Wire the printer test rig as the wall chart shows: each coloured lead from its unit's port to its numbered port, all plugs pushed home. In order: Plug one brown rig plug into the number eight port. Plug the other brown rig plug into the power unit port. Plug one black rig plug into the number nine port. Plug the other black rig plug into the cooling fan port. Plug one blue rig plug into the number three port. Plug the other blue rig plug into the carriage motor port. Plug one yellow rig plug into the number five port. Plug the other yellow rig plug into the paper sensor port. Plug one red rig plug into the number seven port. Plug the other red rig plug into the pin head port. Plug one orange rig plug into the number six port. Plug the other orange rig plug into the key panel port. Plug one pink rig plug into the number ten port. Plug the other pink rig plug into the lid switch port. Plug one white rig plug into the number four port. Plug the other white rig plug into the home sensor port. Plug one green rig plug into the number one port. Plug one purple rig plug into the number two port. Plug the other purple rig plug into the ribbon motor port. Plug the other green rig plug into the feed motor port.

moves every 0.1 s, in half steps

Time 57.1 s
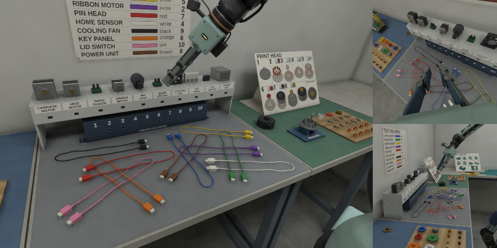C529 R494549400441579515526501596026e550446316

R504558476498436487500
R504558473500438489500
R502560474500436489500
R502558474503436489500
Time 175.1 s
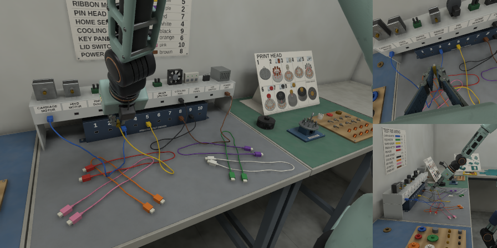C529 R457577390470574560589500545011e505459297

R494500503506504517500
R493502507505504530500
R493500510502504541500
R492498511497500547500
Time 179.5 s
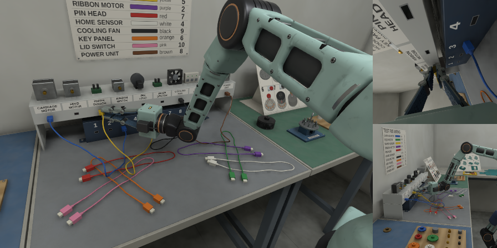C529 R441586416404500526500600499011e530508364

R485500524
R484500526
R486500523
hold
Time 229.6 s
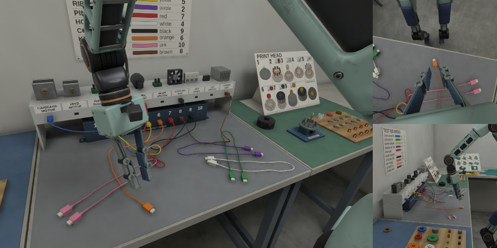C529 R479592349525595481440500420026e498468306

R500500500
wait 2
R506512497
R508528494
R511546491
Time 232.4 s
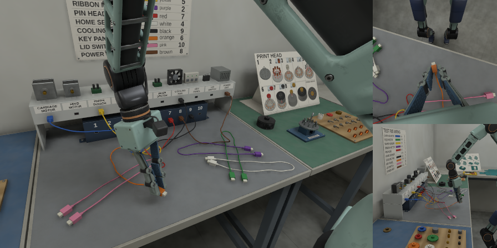C529 R491600354526595485453500412015e499469310

R558466567500446497500
R558468570501442499500
R555468570501442499500
R551470571501442499500
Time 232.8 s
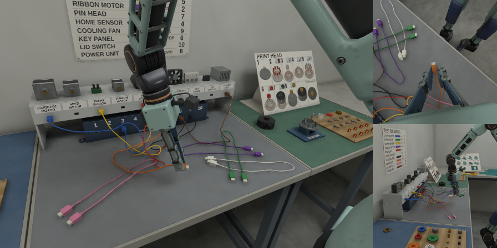C529 R504593369531595498493500400015e506464313

R545472574501442499500
R545472574500442500500
R543472574500442500500
R538472576501440499500
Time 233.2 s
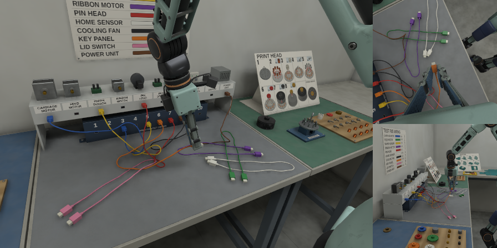C529 R514587385528595511537500407015e515459317

R534474577501440499500
R531476580500440500500
R529478580500442500500
R524478579501442501500
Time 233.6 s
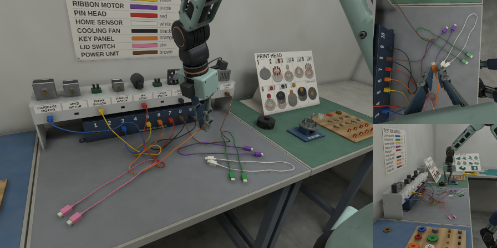C529 R521581402521595522574499433015e525457323

R520480577503440500500
R519482582501438499500
R514486583500440500500
R512490583500440500500
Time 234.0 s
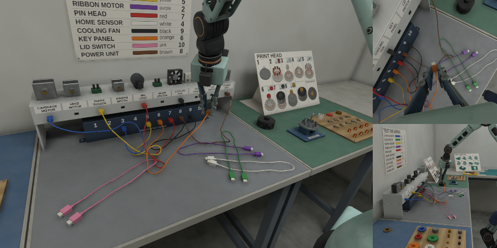C529 R525578420509595529596499472015e536458331

R506494581501440501500e569524555
R502496582501438501500
R497500578500440500500
R490506577500442500500
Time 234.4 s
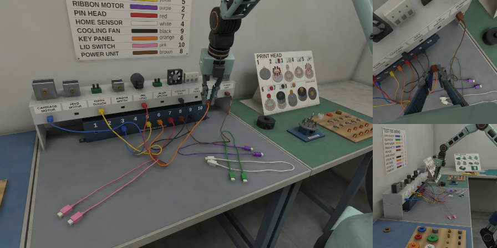C529 R526577438495595530598500517015e550465344

R487510571501452501500
R487512560501464501500
R485512544501478501500
R485512533503490500500
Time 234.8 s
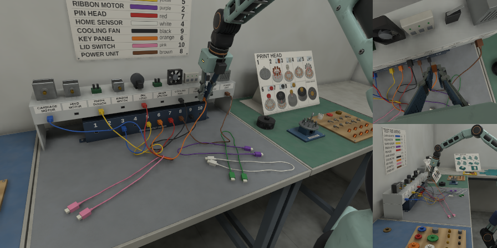C529 R523579451486595526590501544015e556478355

R489508520
R495502509
hold
hold
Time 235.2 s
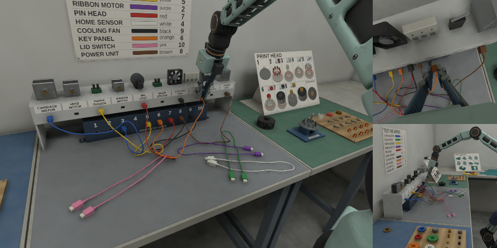C529 R521580454486595528589500545015e555480357

hold
hold
hold
R497502506
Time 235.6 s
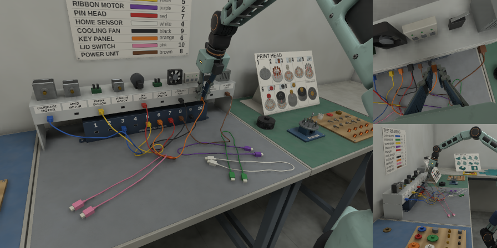C529 R521580454486595528589500545015e555480356

R495504511497500500500
R493506513
R495508511
R496506510
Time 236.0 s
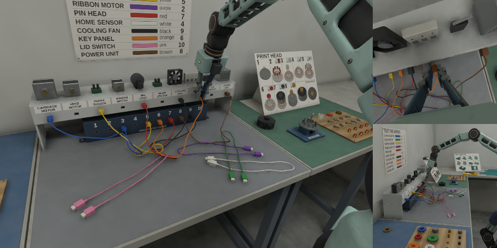C529 R520581456486596526589501545015e553484359

R496504510
R493502513
R490502516
R489504520
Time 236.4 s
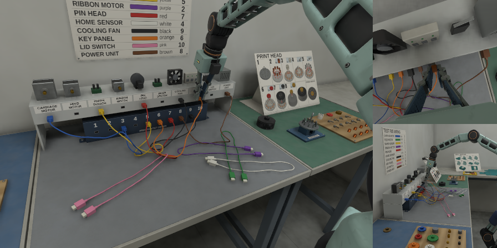C529 R520582457486596525589501545015e552487360

R489504523
R489504523
R492504517504502501500
hold
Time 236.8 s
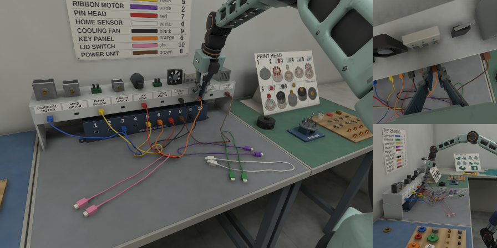C529 R519582459487596525589501545015e552489361

R492504514
R496502507
R500502500
R503500497
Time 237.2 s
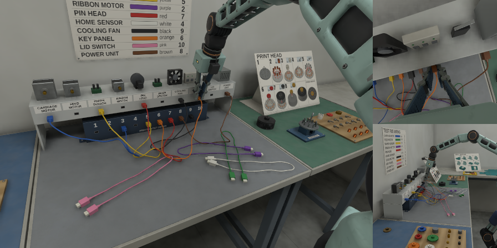C529 R519582458486595527589500545015e552487360

R503498494
hold
hold
hold
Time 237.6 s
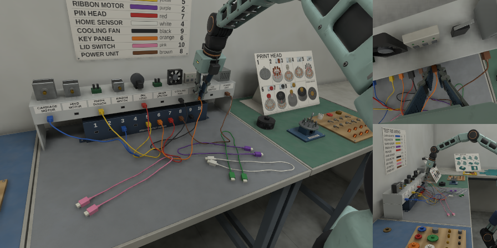C529 R519582458486595527589500545015e553486360

hold
hold
R503498494499500499510
hold
hold
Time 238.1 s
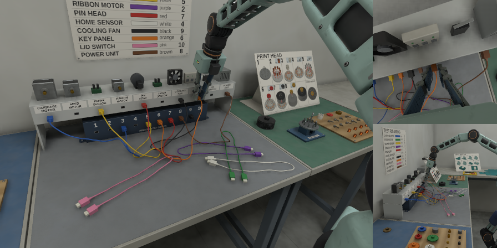C529 R519582458486595527589500545025e552485359

hold
R501492496
R504476484
R495464462
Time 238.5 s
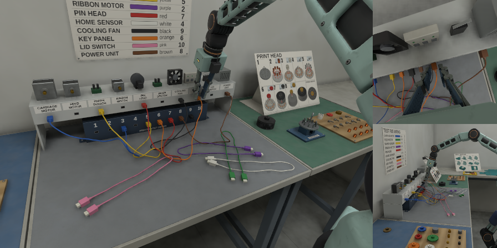C529 R520579456486595527589500545025e553483358

R480462434
R464468413501490501500
R456478405501470501500
R450488405501456501500
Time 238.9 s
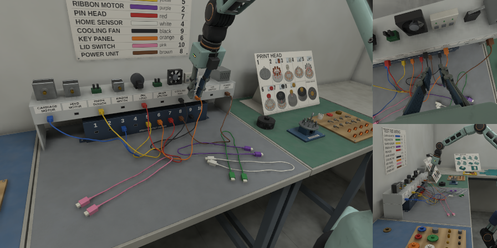C529 R513572439483595527584500554025e554468347

R444494408500450503500
R442498408500446503500
R442500411500446503500
R439504411500446503500
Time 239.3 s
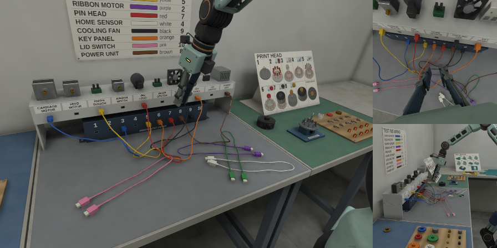C529 R500571419472594520557500582025e558461340

R437506409500446503500e523496497
R439506411499448504500
R437508412499448504500
R435512412499448504500
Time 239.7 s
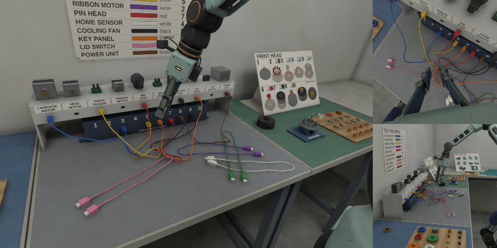C529 R486573399464593508521500598025e562460339

R433514411499448504500
R435514412499450504500
R432516412499450504500
R433520414500452503500
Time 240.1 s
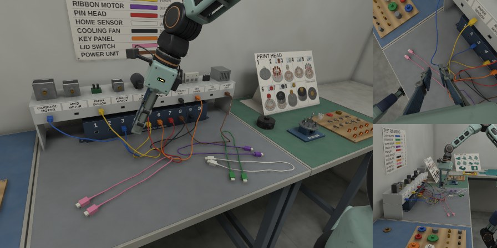C529 R471576380462592493482500598025e559464343

R433524414500452503500
R432528415497452503500
R435532421497454503500
R442536430497458503500
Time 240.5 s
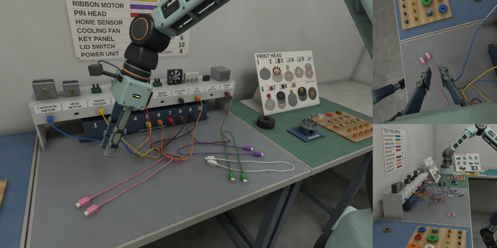C529 R456582361465591478448500585025e550471349

R455538443499466501500
R470536462499478501500
R483532481
R493524490
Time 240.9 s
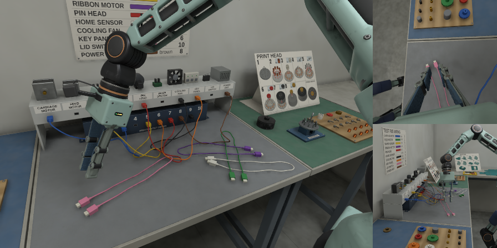C529 R449590352469591472433501575025e542479354

R498512496501500501500
hold
hold
hold
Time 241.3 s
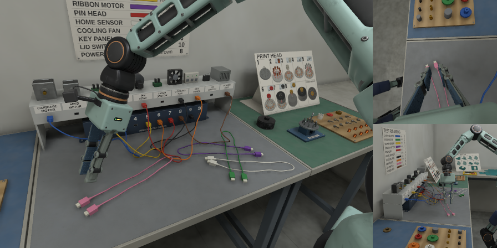C529 R449591352469591472433500574025e542479354

hold
R496512499500498500500
R490526496500494500500
R487544493500488500500
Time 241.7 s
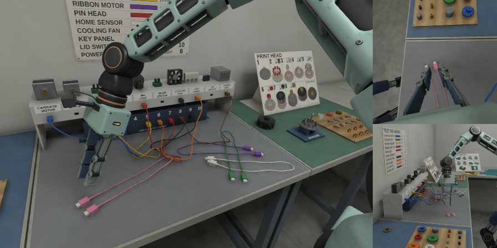C529 R447595351470591471431500572025e540481355

R487556493500486500500
R490556493
R494550494500498500500
R499536499
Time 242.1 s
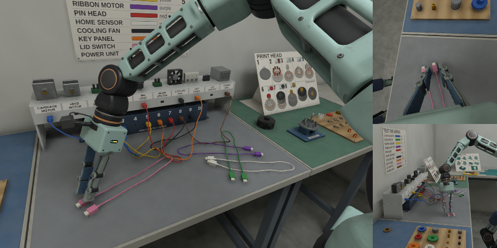C529 R446607350472591469427501568025e535490358

R500524500
R499512501
R500504500
hold
hold
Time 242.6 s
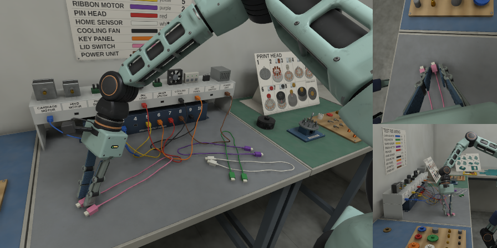C529 R445609350471591469427500568025e534492359

hold
R500500500500500500475
hold
hold
hold
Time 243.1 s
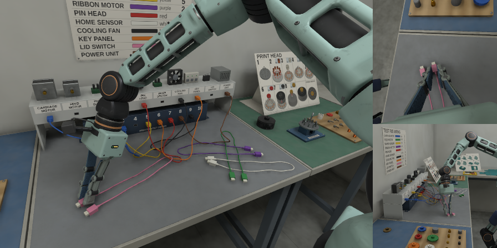C529 R445609350471591469427500568015e534492359

hold
hold
R500488500
R501470501
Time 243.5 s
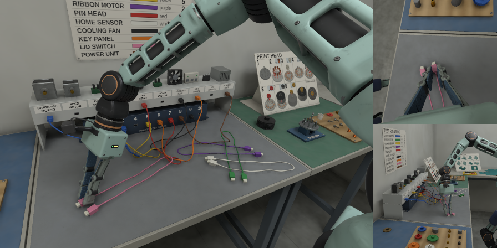C529 R445608350471591469427500568015e534491359

R507448507500510500500
R517428517500524500500
R532418530500538500500
R546420547499544501500
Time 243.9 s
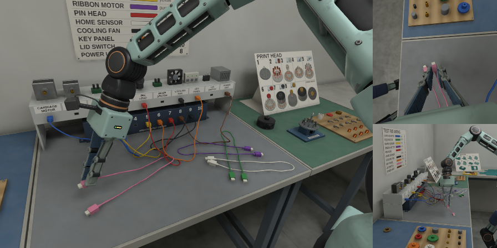C529 R449594354467591475440500580015e541479353

R558428561499546501500
R562440568497546500500
R567448575499546499500
R571456579500544500500
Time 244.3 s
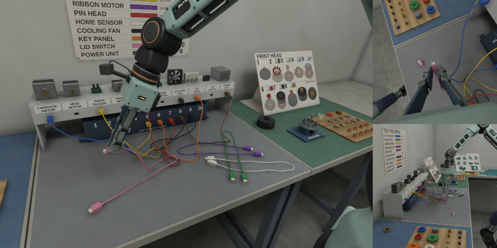C529 R463580368459591488472500596015e555465345

R574462582500542500500
R572468583500540500500e546480478
R575470589500540500500e541484481
R574474588500538500500
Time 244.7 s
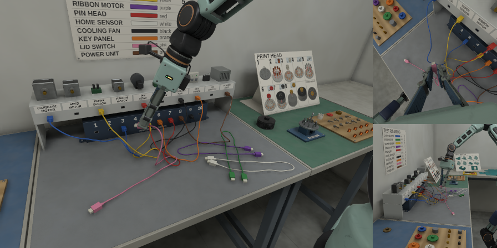C529 R480572387457590501503500600015e566460339

R572480586500538500500
R575482592500540500500
R575484592500540500500
R575488592501540499500
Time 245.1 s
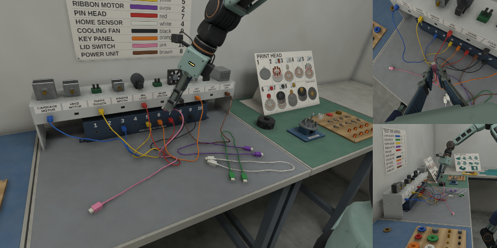C529 R496568406459590513533501595015e570459337

R571492590501540499500
R571494593501540499500
R570498592500540500500
R568502593500542500500
